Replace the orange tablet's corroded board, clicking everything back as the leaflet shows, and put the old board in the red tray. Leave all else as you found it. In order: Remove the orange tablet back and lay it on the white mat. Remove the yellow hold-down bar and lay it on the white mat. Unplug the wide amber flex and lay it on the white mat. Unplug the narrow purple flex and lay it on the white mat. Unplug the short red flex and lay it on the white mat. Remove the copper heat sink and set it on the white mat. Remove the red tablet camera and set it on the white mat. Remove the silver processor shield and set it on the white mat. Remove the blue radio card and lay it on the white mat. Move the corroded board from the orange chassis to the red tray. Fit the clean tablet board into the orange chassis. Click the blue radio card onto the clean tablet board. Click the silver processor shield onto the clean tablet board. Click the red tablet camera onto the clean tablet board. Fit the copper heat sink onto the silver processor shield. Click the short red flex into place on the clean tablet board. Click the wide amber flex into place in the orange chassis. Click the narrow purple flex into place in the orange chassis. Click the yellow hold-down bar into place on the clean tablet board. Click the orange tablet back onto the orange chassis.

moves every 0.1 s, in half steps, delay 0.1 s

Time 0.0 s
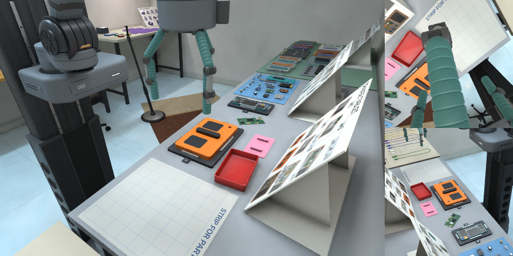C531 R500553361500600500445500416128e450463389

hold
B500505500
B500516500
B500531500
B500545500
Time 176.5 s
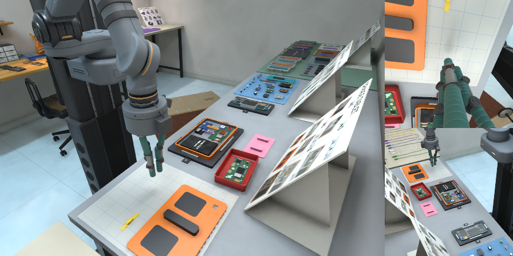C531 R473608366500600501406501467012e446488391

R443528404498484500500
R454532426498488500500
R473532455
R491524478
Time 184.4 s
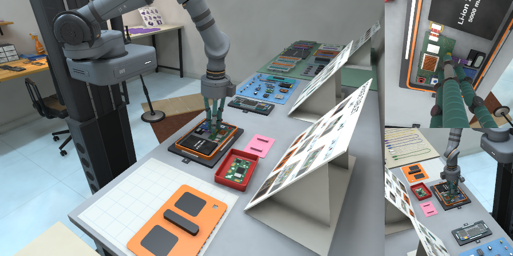C531 R521618438500600500411500455023e485497434

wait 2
R500500500500500502510
R500500500500500500509
R500500500500500500500
hold
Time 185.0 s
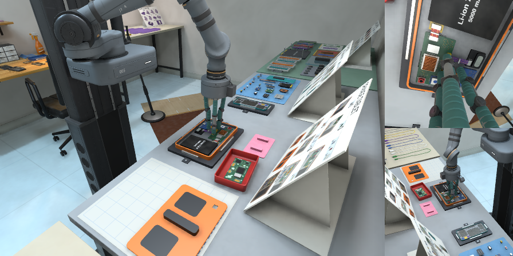C531 R521618438500600500411500455031e485497434

hold
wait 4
R500498500
R500490500
R500474500
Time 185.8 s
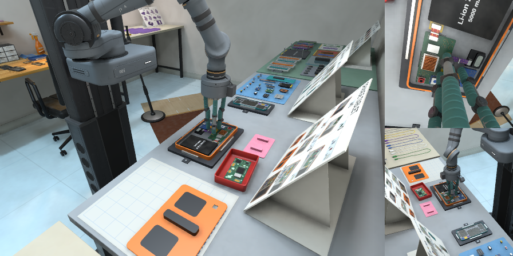C531 R521617438499600500411500455033e485497434

R493464479500496500500
R483462442500492500500
R473468410500488500500
R468476388500484500500
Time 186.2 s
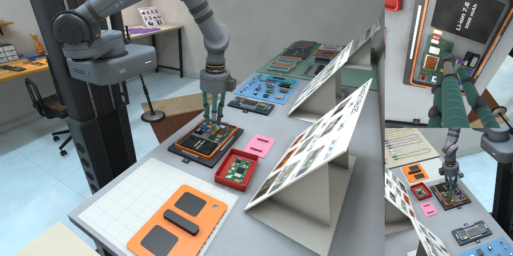C531 R519611433500600500412500452033e482492431

R466484381500482502500
R466490379500482502500
R466494381500482500500
R464496379498482500500e466510432
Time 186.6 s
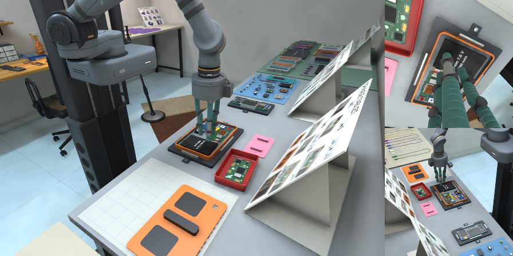C531 R512607408500600500419500442033e475488416

R464498381498482500500
R464500381498482500500
R466506381500482500500
R468508378500482500500
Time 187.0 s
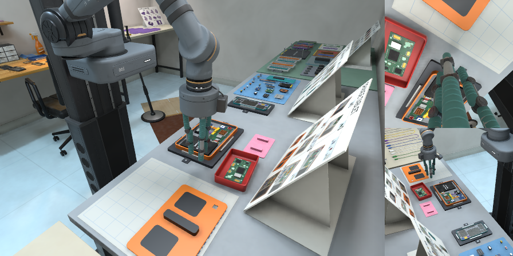C531 R505606382500600500427500431033e468490400

R466510379498482499500
R466512381498482499500
R467518386498484500500
R472526396498484500500
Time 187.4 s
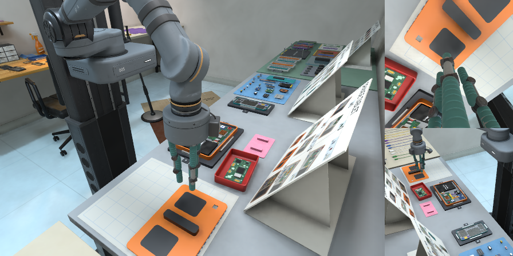C531 R497608356500600501437501422033e463496385

R479530421498488500500e490552457
R486528450498492499500
R493520477
R498510492
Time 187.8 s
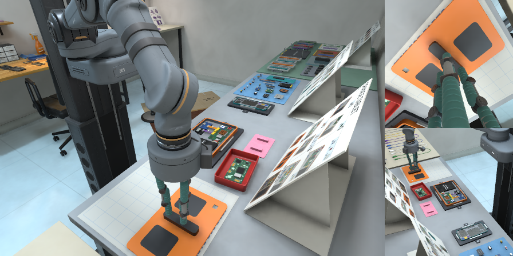C531 R492614339500600501444501417033e461506375

hold
hold
hold
R500508500500500500515
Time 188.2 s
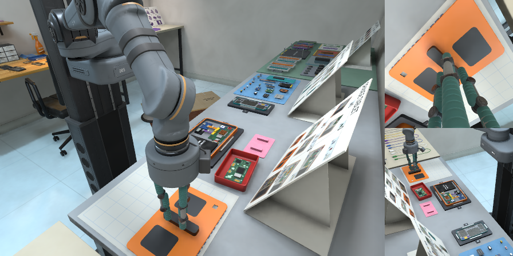C531 R492615338500600500445500417033e461507374

R502516501
R502520501500500502500
R502518500
R500518500
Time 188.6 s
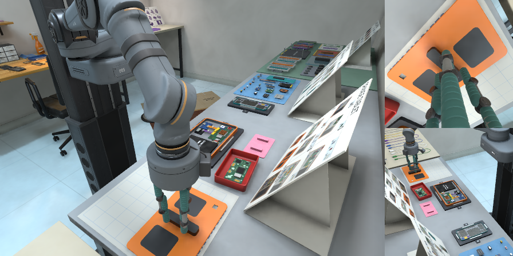C531 R492618338500600501445500417047e462509374

R500516500
R500510500
hold
hold
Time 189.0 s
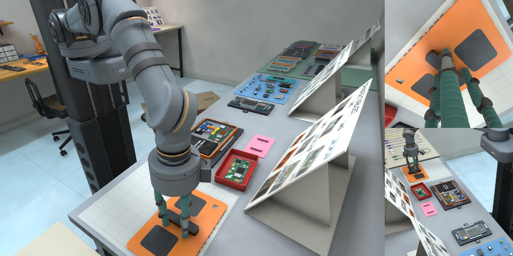C531 R492621338499600500445500417048e463512373

R500500500
R500500500500500500460
R500500500500500500460
R500500500500500500460
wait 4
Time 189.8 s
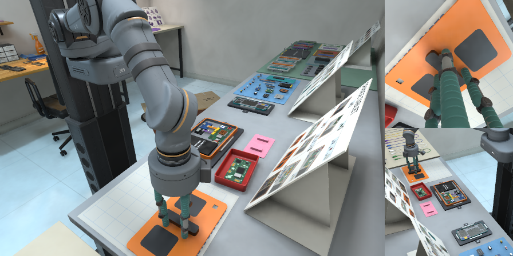C531 R492621338500600500445500417045e463512373

R500500500500500500460
R500500500500500500465
hold
hold
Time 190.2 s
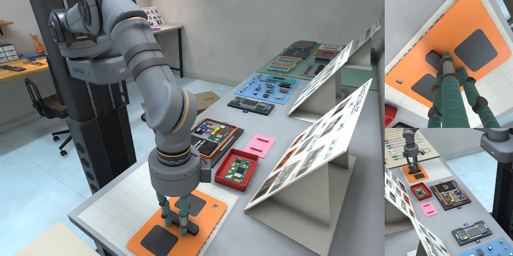C531 R492621338500600500445500417033e463512373

hold
hold
R500494500
R500488500
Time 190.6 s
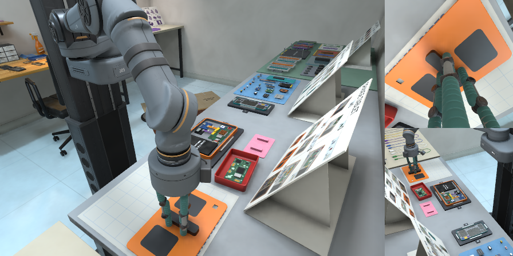C531 R492621338500600500445500417033e463512373

R500478500
R500474500
R500480500
hold
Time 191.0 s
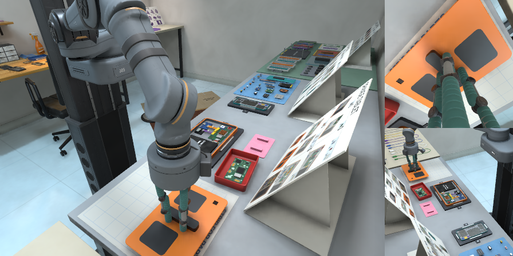C531 R492617338500600500445500417033e462509374

hold
hold
R502488510
R505474521
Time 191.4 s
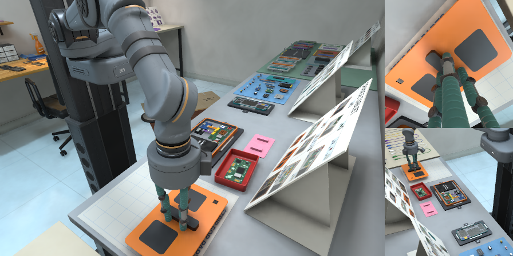C531 R492616338499600500445500417033e462508374

R512466551
R519466580
R526470603
R527476615
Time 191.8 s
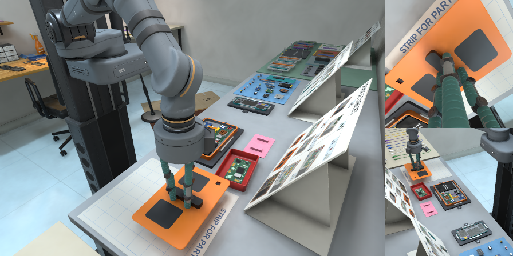C531 R496610351500600500445500417033e462500381

R528484619e513468567
R528490619
R528494621
R530496620
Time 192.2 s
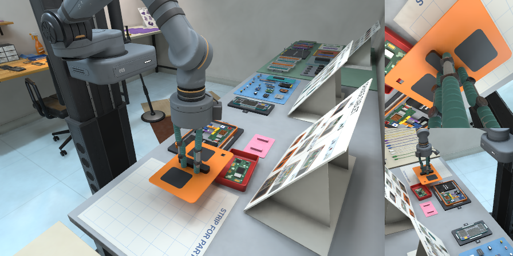C531 R502606376500600499445499417033e465491395

R531500622
R530502620500498500500
R530506618
R527510617
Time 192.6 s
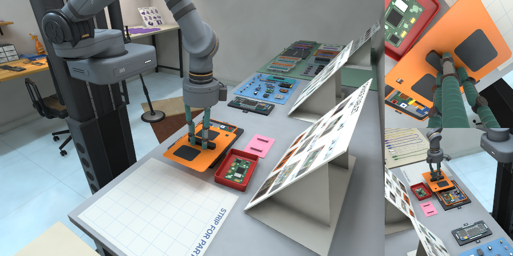C531 R508607402500600499445499416033e471487411

R525516609e525510564
R524520595e521520557
R515522566e521520538
R509522537
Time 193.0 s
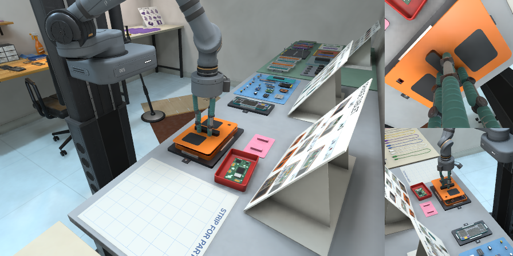C531 R513610425499600499445499416033e477489425

R505514513
R501506504
hold
hold
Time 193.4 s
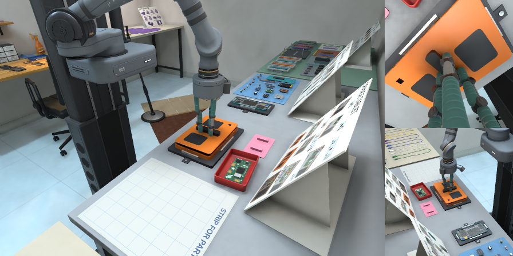C531 R514613428500600500445500416033e479491428

R501506498
R501514498
R500518500
R498516500e498516500
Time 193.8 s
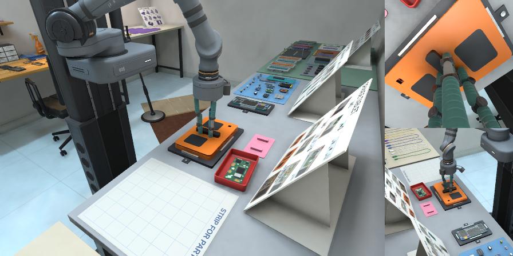C531 R514615427500600500445500416033e480493427

R498514499
R498518499
R498518499
hold
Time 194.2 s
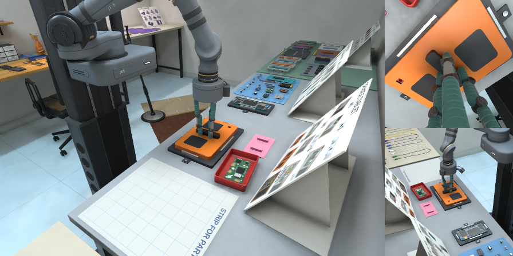C531 R514616428500600500445500416033e480494427

hold
R498516499500500502500
R498514499502500501500
R500508498
R500504500503500503500
R502500500
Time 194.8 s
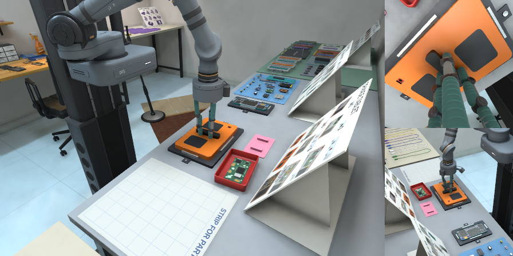C531 R514616428500600501445501416033e480494427

R502498500
hold
R500500500
hold
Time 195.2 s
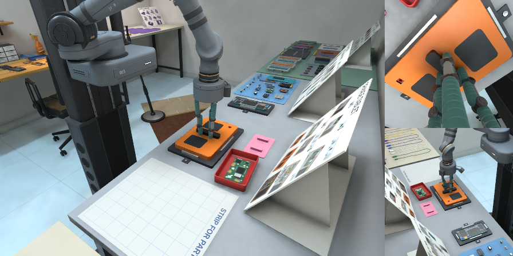C531 R514616427499600501445501416033e480494427

hold
R500500500502500501511
hold
R500500500
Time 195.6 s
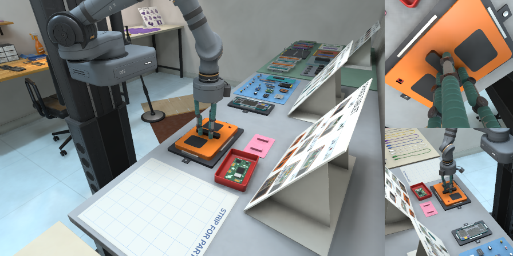C531 R514616427500600501445501416036e480494427

hold
hold
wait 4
R500498500
R500490500
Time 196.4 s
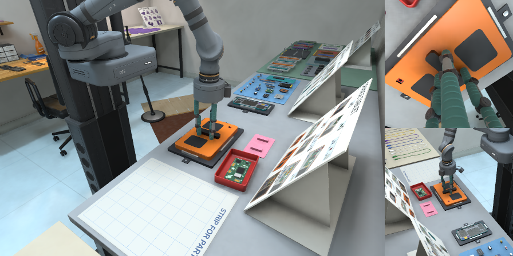C531 R514616427499600502445501416044e480494426

R500478500
R500460500
R500438500
R500422500
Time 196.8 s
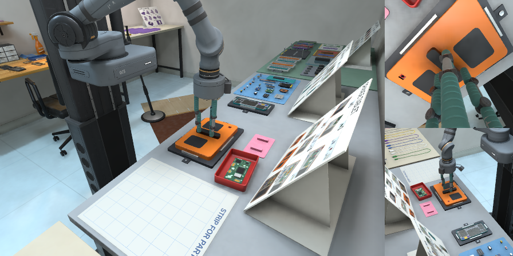C531 R514611427499600502445501416044e478491426

R498418500
R500430500
R500450500
R500472500
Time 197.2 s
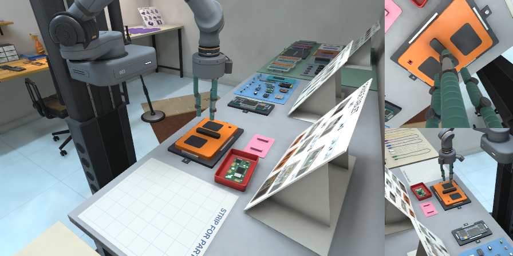C531 R514595427500600502445502416044e471480426

R500490500
hold
hold
hold
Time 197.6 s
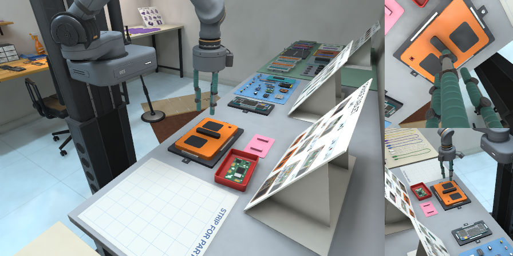C531 R514591428499600502445501416044e470478427

hold
hold
hold
hold
